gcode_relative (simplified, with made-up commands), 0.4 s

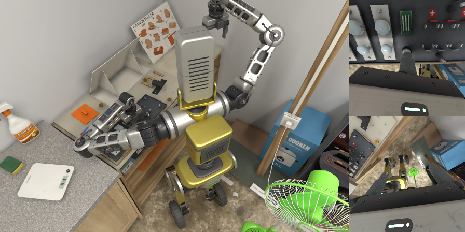R 316 -250 438, 0 0 -100, 0 -100 0, 110. L 300 242 69, 1 0 -100, 27 -96 0, 0. Base. Camera -504 320 1088, 58 -23 -78, -43 -90 -6

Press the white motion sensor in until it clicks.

T2 G91 G1 X0.0 Y-0.3 Z-12.3 A0.0 B0.0 C0.0 S0.3
